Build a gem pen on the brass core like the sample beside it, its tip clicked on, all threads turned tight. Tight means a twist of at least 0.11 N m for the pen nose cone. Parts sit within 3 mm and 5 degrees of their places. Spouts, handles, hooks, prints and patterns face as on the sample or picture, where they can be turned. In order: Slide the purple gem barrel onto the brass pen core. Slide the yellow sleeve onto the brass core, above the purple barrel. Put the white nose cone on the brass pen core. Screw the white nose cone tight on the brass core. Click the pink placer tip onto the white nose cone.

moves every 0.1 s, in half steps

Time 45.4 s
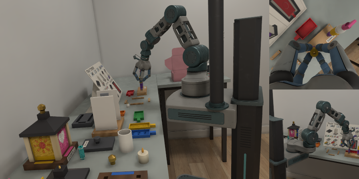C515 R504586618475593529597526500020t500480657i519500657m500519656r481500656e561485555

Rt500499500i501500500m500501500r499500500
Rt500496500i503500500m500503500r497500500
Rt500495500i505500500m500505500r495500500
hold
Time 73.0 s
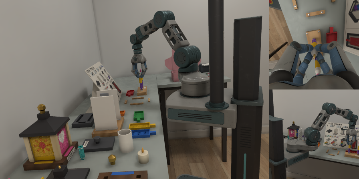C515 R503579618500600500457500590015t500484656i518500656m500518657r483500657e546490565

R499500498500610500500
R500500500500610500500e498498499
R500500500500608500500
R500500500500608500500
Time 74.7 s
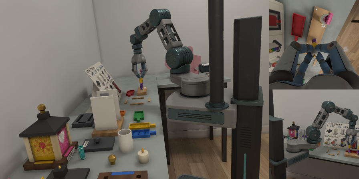C515 R503580618500600500584500445015t500484656i518500656m500518657r483500657e540487562

Rm501485493
Ri488501494m501485493
Rm501485492
Ri488501494m501485492
Ri488501494m502485492r514501493
Ri488501494m502485493r514501493
Ri488501494m502485493r514501493
Ri488501494m502485493r514501493
Rt500504498i494500497m501492496r507500496
Rt500499500i499500500m500500499r500500499
Rt500498500i502500500m500502500r498500500
Rt500496500i504500500m500504500r496500500
Rt500496500i504500500m500504500r496500500
hold
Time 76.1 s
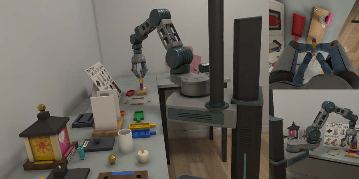C515 R503579618500600500584500445023t500480657i521500657m500522657r479500657e540487562

Rt500498500
Rt500498500i501500500m500502500r498500500
R500500500500476500500i501500500
R500500500500434500500t500498501r498500501
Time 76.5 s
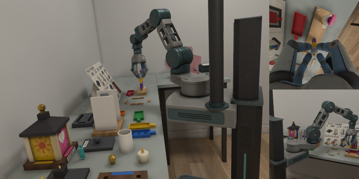C515 R503579618500600500590500456029t500477657i523500657m500524657r477500657e540487562

R500500500500402500500i501500501e514504506
R500500500500392500500
R502500499500390500500
R500500500500390500500
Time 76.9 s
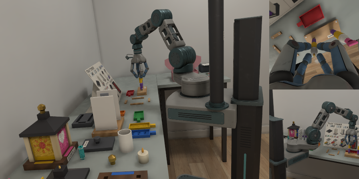C515 R503579618500600500594500533030t500475658i524500658m500525657r475500658e543488563

R500500500500390500500
R500500500500392500500
R500500500500392500500
R500498500500390500500e512508507
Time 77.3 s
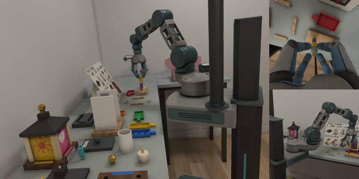C515 R504579618500600500542500591030t500475658i524500658m500525657r475500658e544488564

R500498500500390500500
R502500499500392500500
R498500499500392500500
R498500501500390500500
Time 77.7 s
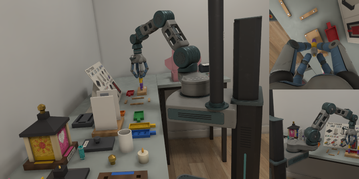C515 R503579618500600500464500593030t500475658i524500658m500525657r475500658e546489565

R500500500500390500500
R502500499500390500500
R500500500499390498500
R500500500499392498500e508512506
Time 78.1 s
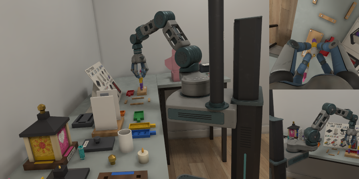C515 R504579618500600500408500539030t500475658i524500658m500525657r475500658e547490565

R500500500500392500500
R502500499500390500500
R500500500500390500500
R498500501500390500500
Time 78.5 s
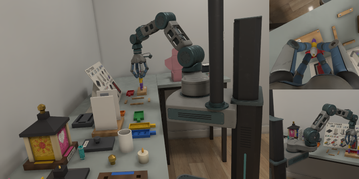C515 R503579618500600500408500461030t500475658i524500658m500525657r475500658e548492566

R501500502500392500500
R500500500500392500500
R498500499500414500500
R499500498500456500500
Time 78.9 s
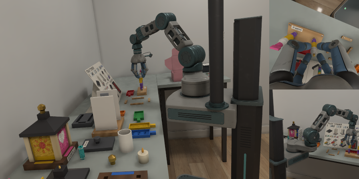C515 R503579618500600500453500412030t500475658i524500658m500525657r475500658e549493566

hold
hold
hold
Rt500505500i494500500m500490500r505500500
R501500502
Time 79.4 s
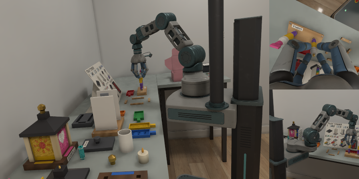C515 R503579618500600500454500411028t500476658i523500658m500523657r476500658e549493566

Rt500505500i494500500m500495500r506500500
Rt500506500i494500500m500496500r506500500
Rt500501499i498500499m500498499r501500499
Rt500504497i493500496m500491496r506500496
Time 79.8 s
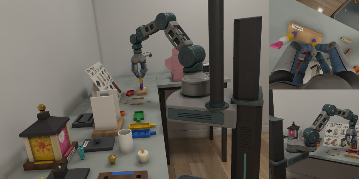C515 R504579618500600500454500411018t500481658i518500659m500518658r481500658e549493566

R500500500t500508495i487500492m500485492r512500493
Rt500511495i484500491m500483491r515500492
R500498500500524500500i485500492
R500498500500566500500i486500493m500485492
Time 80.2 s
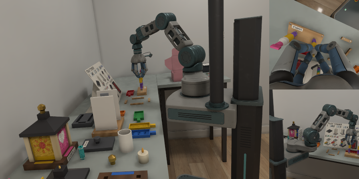C515 R504579618500600500449500414015t500481657i517500657m500516657r482500656e549493566

R500500500500596500500e502500499
R500500500500604500500
R502500499500606500500
R500500500500608500500
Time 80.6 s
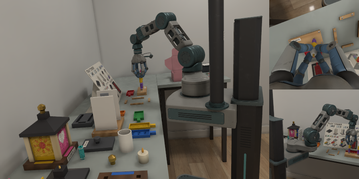C515 R504579618500600500404500470015t500482657i517500657m500516657r482500656e548492566

R500500500500608500500
R500500500500606500500
R500500500500606500500
R500500500500606500500
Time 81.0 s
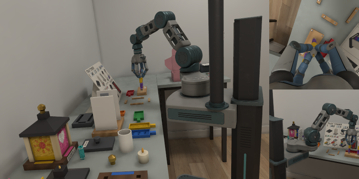C515 R504579618500600500411500546015t500482657i517500657m500516657r482500656e547490565

R500500500500608500500e498500501
R500500500500608500500
R500500500500606500500
R500500500500606500500
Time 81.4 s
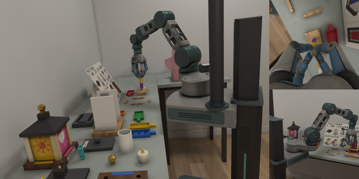C515 R504579618500600500470500595015t500482657i517500657m500516657r482500656e546490565

R499500498500606500500
R502500499500608500500
R500500500500608500500
R500500500500606500500
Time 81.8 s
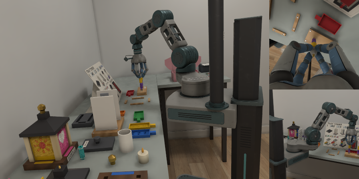C515 R504580618500600500546500589015t500482657i517500657m500516657r482500656e544488564

R499500498500606500500e498498499
R500500500500608500500
R500500500500584500500
R498500501500542500500
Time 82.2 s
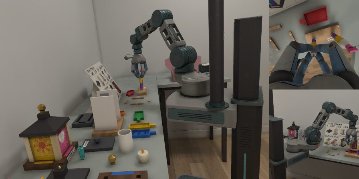C515 R504580618500600500593500536015t500482657i517500657m500516657r482500656e543488564

hold
R500500500500502500500
hold
Rt500507497i489501495m500488494r510501496
Rt500502499i496500498m500496498r503500498
Rt500499500i501500500m500501500r499500500
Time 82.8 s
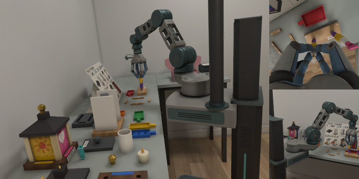C515 R504580618500600500595500532016t500482657i517500657m500516657r482500657e543488564

Rt500497500i503500500m500503500r497500500
Rt500495500i505500500m500505500r495500500
Rt500494500i508500500m500508500r493500500
Rt500496500i506500500r496500500
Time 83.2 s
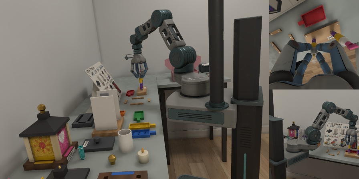C515 R504580618500600500595500531026t500477657i522500657m500521657r477500657e543488564

hold
R500496500
R500482500
R499464498
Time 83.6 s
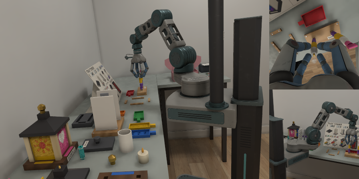C515 R503578618500600500595500531032t500475657i525500657m500526657r475500657e543488564

R499440496500498500500
R495422489500496500500
R482424468500490500500
R468436443498482501500
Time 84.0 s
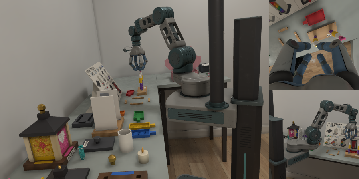C515 R502564615500600500594500535032t500475657i525500657m500526657r475500657e545484558

R455454422499470502500
R449470409497460505500
R446482404498450507500e512488463
R445490402499444511500
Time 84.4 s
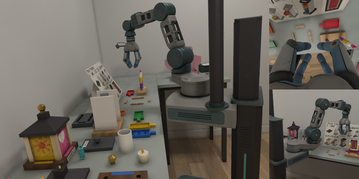C515 R491556597497600499580503559032t500475657i525500657m500526657r475500657e546481549

R448494403500440515500
R445494402503438518500
R444494400504438520500
R444494400506438521500
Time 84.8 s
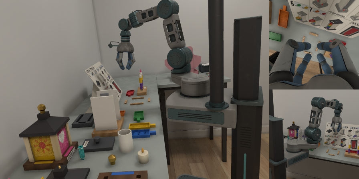C515 R479555576486599498546508588032t500475657i525500657m500526657r475500657e550479541

R445494402509440522500
R447494401511440524500
R447494401513440521500
R448494403514442519500
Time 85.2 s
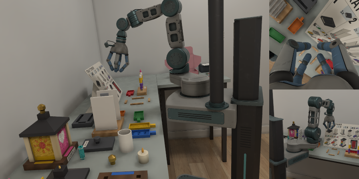C515 R467553555471596497502503600032t500475657i525500657m500526657r475500657e553478535

R446494404516442518500
R445494402517442516500
R445494402518442511500
R443494402519442509500
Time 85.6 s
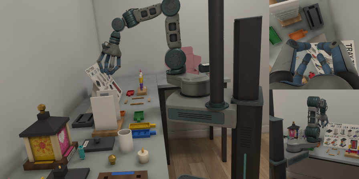C515 R455552535463593495461489591032t500475657i525500657m500526657r475500657e550478532

R443494402518444505500
R445494402517444501500
R443494402516442497500e427508480
R443494402515442495500
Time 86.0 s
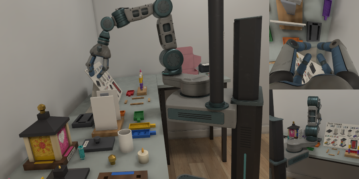C515 R443551514465593492427478565032t500475657i525500657m500526657r475500657e536478528

R444494404515442493500
R443492402512440492500
R441494403510438491500
R442494405508440491500
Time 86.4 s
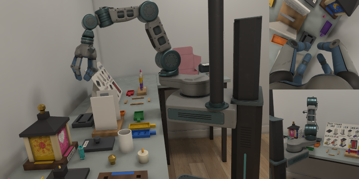C515 R431549493476596487405479525032t500475657i525500657m500526657r475500657e516482519

R441500403505440490500
R443510402503438491500
R445532410502438493500
R451554421499440496500
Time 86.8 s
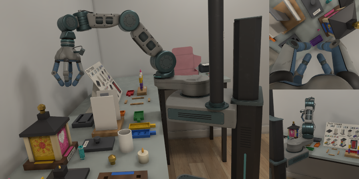C515 R419552473489598483403486479032t500475657i525500657m500526657r475500657e492492507

R462576438498442499500
R474594456496444501500e441568484
R485604477497450503500
R493610492497460505500
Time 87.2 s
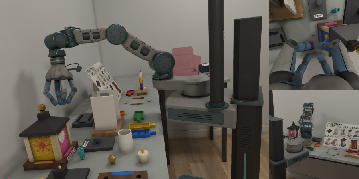C515 R413571462498598479420486442032t500475657i525500657m500526657r475500657e478506502

R499608498498470507500
R500602500498478507500
R501578502497488505500
R500552500499496502500e502534506
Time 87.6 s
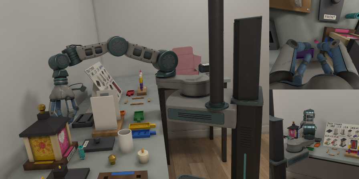C515 R413592462499597477432483429032t500475657i525500657m500526657r475500657e478519504

R501524502
hold
hold
hold
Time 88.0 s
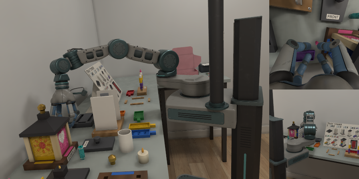C515 R413595462498597477432482429032t500475657i525500657m500526657r475500657e478521505

hold
R498510494t500501500i498500499m500497499r501500500
R498522488500502500500t500504498i493500497m500492497r506500497
R498536480t500501499i498500499m500497499r501500499
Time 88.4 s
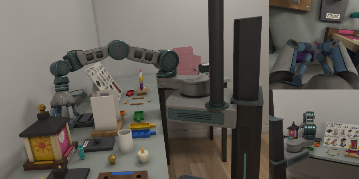C515 R413598460498597477431482430026t500477656i522500656m500522656r478500656e478522504

R497542478500502500500t500504499i494500498m500493498r506500498
R498540480t500506498i490500496m500490496r510500496
R497530484500502500500t500507497i489500495m500489495r512500495
R498522488t500498502i504500503m500505503r496500503
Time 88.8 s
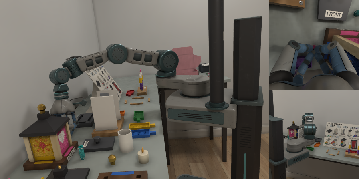C515 R412606456498597477430483430011t500483654i513500652m500513652r487500652e476526501

R500520492t500497502i504500503m500504503r496500503
R500518494t500493503i509500505m500509505r491500505
R500514494t500497501m500506502
R499508496
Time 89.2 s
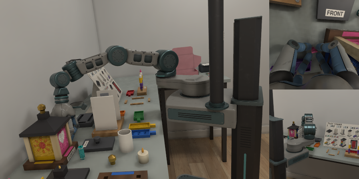C515 R412609455498597477430482430026t500477657i521500657m500522657r478500657e476528499

hold
R501500502m500501500
hold
Rt500500501
hold
Rt500504500i495500500m500495500r505500500
R500502500t500505500
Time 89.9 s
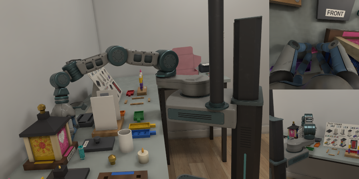C515 R412609455498597477430482430026t500478658i522500657m500523657r478500657e476529499

R500504500t500505500i495500500r505500500
Rt500505500i495500500m500495500r505500500
R500504500t500505500i495500500m500495500r505500500
Rt500505500i495500500m500495500r505500500
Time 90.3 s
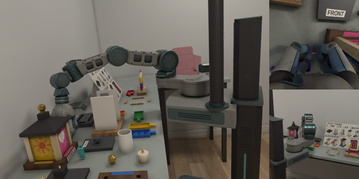C515 R412610455498597477430482430013t500485657i516500658m500517658r485500657e476529499

Rt500502500i495500500m500495500r502500500
Rt500509495i485500492m500485492r515500492
Rt500519487i470500478m500470479r530500479
Rt500526481i460500466m500460467r540500467
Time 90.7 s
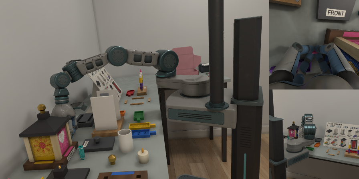C515 R412610455498597477430482430007t500488656i513500657m500513657r487500657e476529499

Ri462500468m500462469
Rt500524483r538500469
R501492504m500463470
R502476512
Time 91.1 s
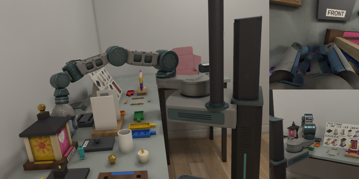C515 R412610455498597477430482430005t500488655i512500657m500513657r488500656e476529500

R501450523
R502420533t500519488i468500476m500469477r532500476e508462525
R503400530499504498500t500517489i471500479m500471479r529500479
R504390520501510496500t500520487i467500475m500468475r533500475
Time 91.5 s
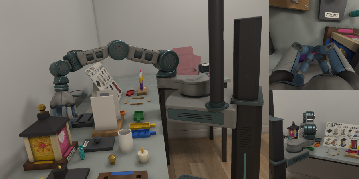C515 R413594461498597477429482431006t500488656i512500657m500513657r488500656e478521504

R506390513503520495500t500522485i464500471m500465471r536500471
R509392516504528493500t500524484i462500469m500463470r538500469
R518398532505538490500
R529408548507546488500
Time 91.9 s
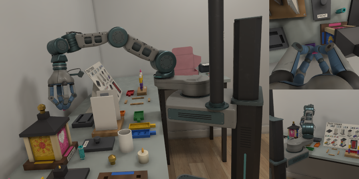C515 R415572466498598480416487447005t500488655i512500657m500512656r488500656e480506504

R540424563507550488500
R547442578507554489500
R552462589507556489500
R556476594507556489500
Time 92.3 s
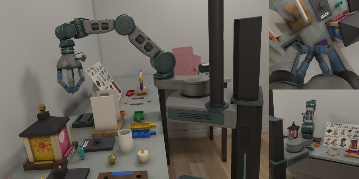C515 R424559481498599485402496482005t500488655i512500657m500512656r488500656e491493511

R556486594507556489500e562472552
R556488594508556491500
R554488596508556491500
R556488594508554493500
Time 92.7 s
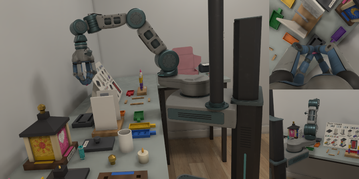C515 R436556502500600491403502524005t500488655i512500657m500512656r488500656e505487521

R553490593509554495500
R554488594509556495500
R554488596509556495500
R554488594509556495500
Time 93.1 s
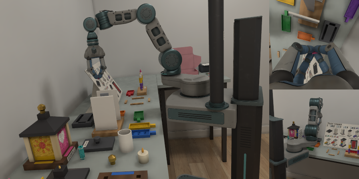C515 R448554522501600497421503561005t500488655i512500657m500512656r488500656e519483528

R556488594510556497500
R556488594510556499500
R554488594510556499500
R554488594510556499500
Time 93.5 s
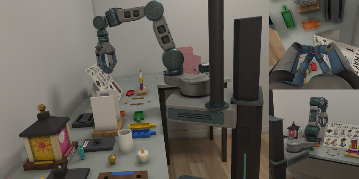C515 R460551542501600502452499588005t500488655i512500657m500512656r488500656e530480532

R554488594511556501500
R554490594511554501500e530498516
R554490594511554501500e524500518
R554490594511556503500t500523485r538499469
